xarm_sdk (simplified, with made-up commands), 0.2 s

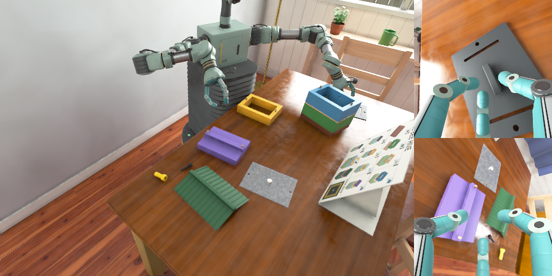R 504 -325 202, 76 -7 -64, 28 -87 42, 50, tips 0 -33 146, 28 17 146, -28 17 146. L 644 447 53, 52 38 -76, 55 -84 -4, 26, tips 0 34 147, 13 -8 147, -13 -7 147. Base. Camera 1231 -853 807, -62 39 -68, 51 86 3
right.set_servo_cartesian([503.6, -325.4, 202.2, 147.2, -39.9, 40.1])
right.set_gripper_position(296)
right.move_thumb(0.0, -32.8, 146.5)
right.move_index(28.2, 16.6, 146.4)
right.move_middle(-28.3, 16.6, 146.4)
left.set_servo_cartesian([644.0, 447.5, 52.7, -177.2, -40.0, 31.3])
left.set_gripper_position(158)
left.move_thumb(0.0, 33.9, 146.6)
left.move_index(12.6, -7.6, 147.3)
left.move_middle(-13.1, -7.4, 147.0)
base.move(0.0, 0.0, 0.0)

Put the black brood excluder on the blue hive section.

right.set_servo_cartesian([503.7, -325.3, 202.1, 147.3, -39.9, 40.0])
right.set_gripper_position(300)
right.move_thumb(0.0, -33.4, 146.9)
right.move_index(28.8, 17.0, 146.9)
right.move_middle(-28.8, 17.0, 146.9)
left.set_servo_cartesian([644.1, 447.5, 52.8, -177.2, -40.0, 31.3])
left.set_gripper_position(110)
left.move_thumb(0.0, 36.2, 146.6)
left.move_index(7.4, -4.3, 146.8)
left.move_middle(-6.5, -3.6, 146.1)
base.move(0.0, -0.1, 0.0)
